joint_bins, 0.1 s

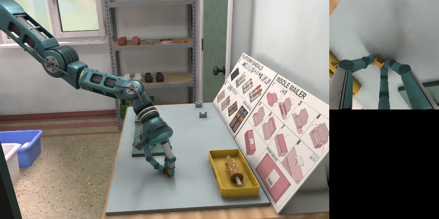R joints 18 42 35 -42 -40 -113, 641 -239 932, 21 -8 -98, -49 85 -17, 16, tips 0 -35 152, 6 4 154, -6 3 153. Torso joints 828. Base. Camera 656 -984 1413, -1 93 -37, 100 0 -4

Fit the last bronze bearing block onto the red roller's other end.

128 123 147 137 117 115 32 128 129 128 127 128 128 128 127 128 128 128 128 128
